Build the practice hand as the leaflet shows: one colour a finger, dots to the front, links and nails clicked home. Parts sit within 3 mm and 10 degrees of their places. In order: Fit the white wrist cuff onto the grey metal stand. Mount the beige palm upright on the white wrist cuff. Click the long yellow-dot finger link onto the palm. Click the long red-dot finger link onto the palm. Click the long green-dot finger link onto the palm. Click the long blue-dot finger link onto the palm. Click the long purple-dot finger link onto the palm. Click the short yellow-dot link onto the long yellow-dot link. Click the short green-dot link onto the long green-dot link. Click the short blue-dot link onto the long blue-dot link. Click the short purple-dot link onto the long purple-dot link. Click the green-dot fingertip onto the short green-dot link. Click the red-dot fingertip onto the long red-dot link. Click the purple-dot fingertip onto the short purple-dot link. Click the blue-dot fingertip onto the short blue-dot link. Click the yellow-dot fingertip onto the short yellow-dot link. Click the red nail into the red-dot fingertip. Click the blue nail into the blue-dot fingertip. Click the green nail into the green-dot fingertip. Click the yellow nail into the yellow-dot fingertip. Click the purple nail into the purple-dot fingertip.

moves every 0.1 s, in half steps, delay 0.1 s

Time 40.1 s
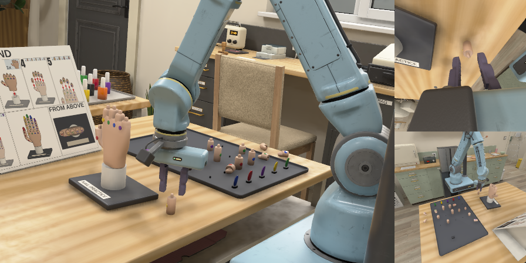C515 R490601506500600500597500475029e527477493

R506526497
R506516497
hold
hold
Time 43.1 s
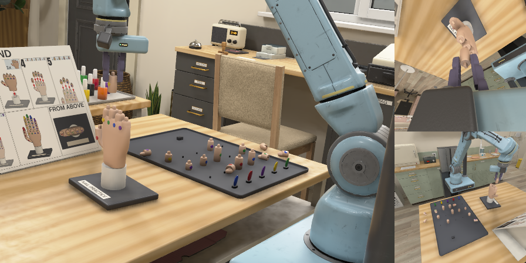C515 R453551532501600499597500525017e527479502

R497536500
R499522499
R500510500
hold
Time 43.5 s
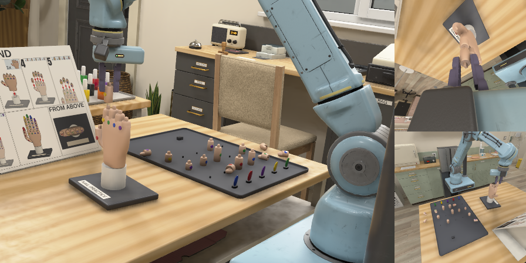C515 R452557532500600499596500527017e524481503

hold
hold
R500504500
R501508499500498500500
R501510499500494500500
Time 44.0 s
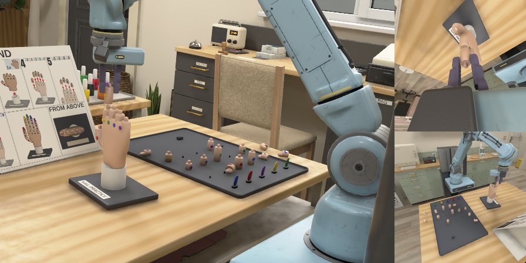C515 R452558532500600499596500527017e524481503

R501508499500492500500
R500506500
R500506503
R497506503500508500500
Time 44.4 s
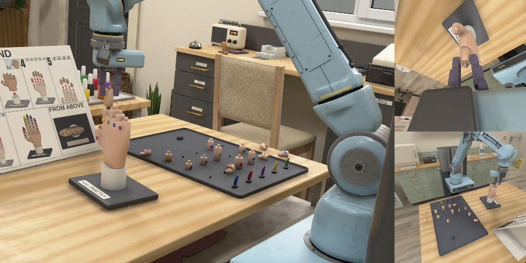C515 R452559532500600499595500530017e524481503

R497506503500516500500
R499508501
R500510500
R500514500501498501500
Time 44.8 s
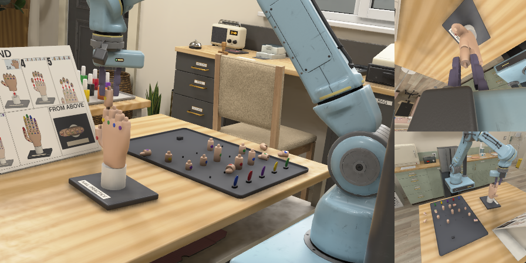C515 R452559532500600499597500524017e524482503

R500518500500494500500
R500524500500494500500
R500518503
R500514503
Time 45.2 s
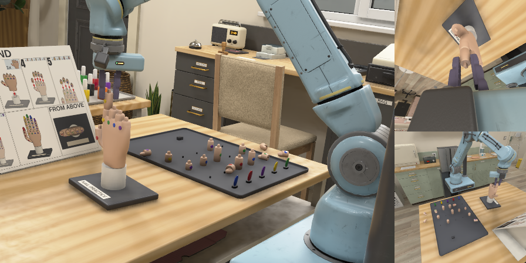C515 R452561532499600500596501527017e524482503

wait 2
R500508503
R500502503500500500510
R500500503500500500508
R501500501
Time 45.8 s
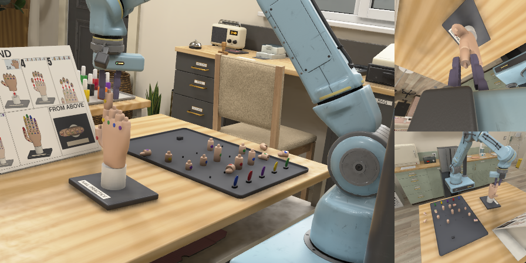C515 R452561532499600499596501527020e524482503

hold
hold
R497500500
R494500500
hold
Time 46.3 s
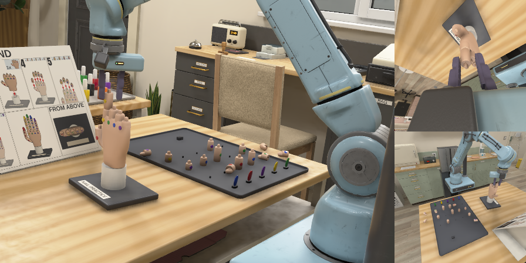C515 R452561532499600499596501527026e524482503

hold
hold
R500484500
R500466500
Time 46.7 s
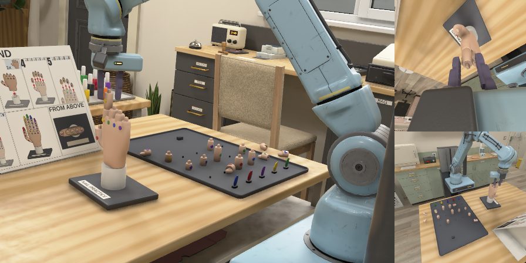C515 R451561532500600499596501527026e523482503

R507446502500498500500
R518442508500492497500
R551478529500476494500
R587528548499460493507
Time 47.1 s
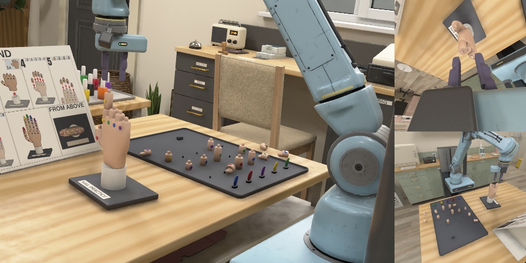C515 R454550533500600500595500532026e526480502

R606556560500448492500
R608560559499442490500
R605562556498440489500
R605566559498440489500
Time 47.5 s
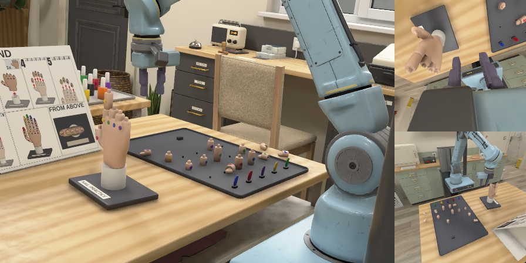C515 R476562546507600500575495566033e536476507

R604564554498442489500
R602564556496442487500
R606566557494442487500
R603566557492442488500
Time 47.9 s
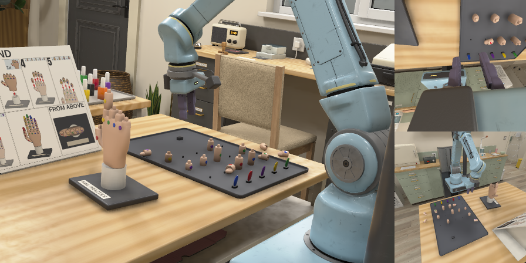C515 R499576558515599502539492592033e542476515

R602564556492442488500
R602562556491444487500
R592558551492450488500e526522555
R584554545493458490500
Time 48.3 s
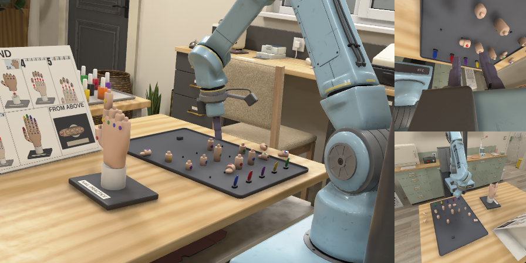C515 R521590570522597503497497600033e547480526

R565542536495472494500
R547530525497488497500
R529518517500496500500
R517508509
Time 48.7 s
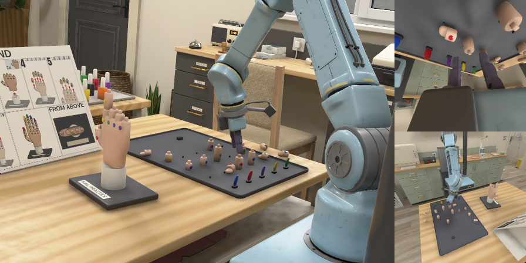C515 R534598577525597504480501598033e552484535

hold
hold
R500500500
hold
R500504500
